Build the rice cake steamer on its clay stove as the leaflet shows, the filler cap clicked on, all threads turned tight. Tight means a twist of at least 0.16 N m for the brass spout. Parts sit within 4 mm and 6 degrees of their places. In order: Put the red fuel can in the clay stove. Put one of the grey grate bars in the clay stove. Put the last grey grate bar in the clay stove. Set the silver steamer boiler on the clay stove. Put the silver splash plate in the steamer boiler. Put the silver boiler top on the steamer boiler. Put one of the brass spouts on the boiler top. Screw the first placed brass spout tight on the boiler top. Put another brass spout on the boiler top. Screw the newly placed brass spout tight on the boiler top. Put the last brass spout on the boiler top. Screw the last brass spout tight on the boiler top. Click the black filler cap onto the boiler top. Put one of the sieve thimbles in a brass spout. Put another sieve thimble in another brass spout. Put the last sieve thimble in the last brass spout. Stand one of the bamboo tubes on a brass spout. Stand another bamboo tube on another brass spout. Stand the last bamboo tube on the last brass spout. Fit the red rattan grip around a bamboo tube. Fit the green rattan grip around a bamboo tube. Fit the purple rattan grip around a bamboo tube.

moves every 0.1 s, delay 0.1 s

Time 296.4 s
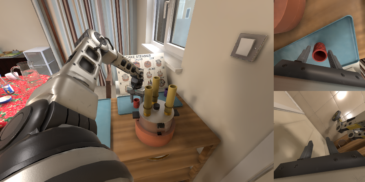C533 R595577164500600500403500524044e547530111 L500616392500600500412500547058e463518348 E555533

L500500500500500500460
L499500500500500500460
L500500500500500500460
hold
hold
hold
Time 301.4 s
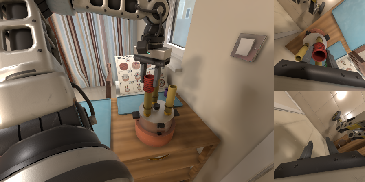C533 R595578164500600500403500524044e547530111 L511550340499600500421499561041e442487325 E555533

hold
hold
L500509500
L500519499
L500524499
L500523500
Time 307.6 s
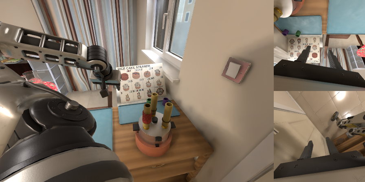C533 R595577164500600500403500524044e547530111 L470569365501582557400496507058e408503303 E555533

hold
B503500494
B509500480
B517499464
R501500500 L503500501 B524499450
B530499439
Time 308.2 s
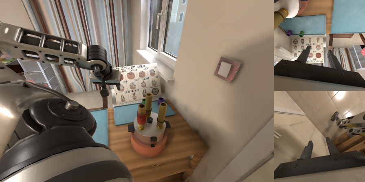C533 R595577164500600500403500525044e547530111 L470569366501582557400496507058e409503303 E555533

R500500499 B533498432
L501500500 B533498430
B532498432
B529498438
B524498448
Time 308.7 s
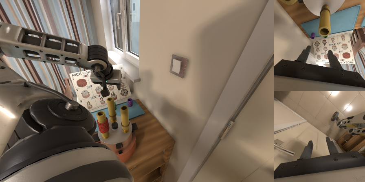C533 R595577163500600500403500524044e545530111 L470569366500582557400496507058e411503306 E555533

R500500500 L499500500 B518499461
B510500477
L498500500
R499500501 L497500499
hold
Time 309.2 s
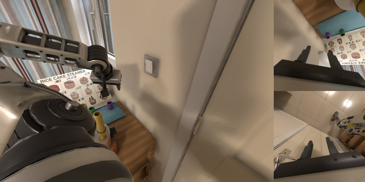C533 R595577164500600500403500524044e546530111 L470569366500582557400496507058e408503303 E555533

hold
hold
hold
hold
L500499500497508500500
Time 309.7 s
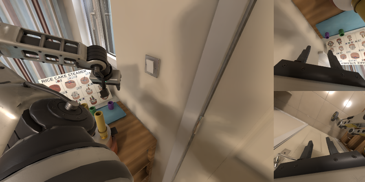C533 R595577164500600500403500524044e547530111 L470569365501582557400496507058e408503302 E555533

L498499501493516501500
L492502505490523502500
L486508510489528503500e491514494
L476517517489530504500e490523503
L469525521489531505500e494524512
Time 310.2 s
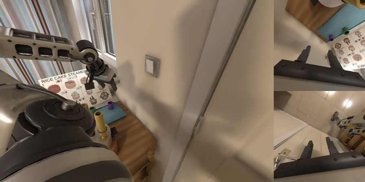C533 R595578164500600500403500524044e547530111 L465571369516590541410497543058e405504298 E555533

L466529522489531507500e500521520
L467528521490532509500e504519525
L467527521492532511500e507518528
L467526520493532512500
L467526520494533512500
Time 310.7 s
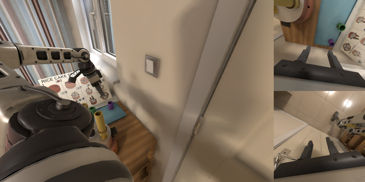C533 R595577164500600500403500524044e547530111 L446587381516598510454498589058e407518312 E555533

L467525521495533513500
L466526522497532514500
L466526522498532514500
L468527521500533514500
L472530520502532514500
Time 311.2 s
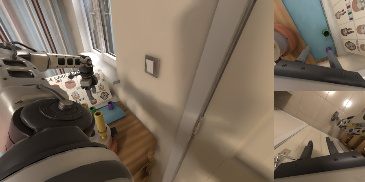C533 R595577164500600500403500524044e547530111 L430600392497600500506500600058e414523324 E555533

L476536517503525512500
L481542515502517508500
L487539510502509504500
L494530505
L498516501
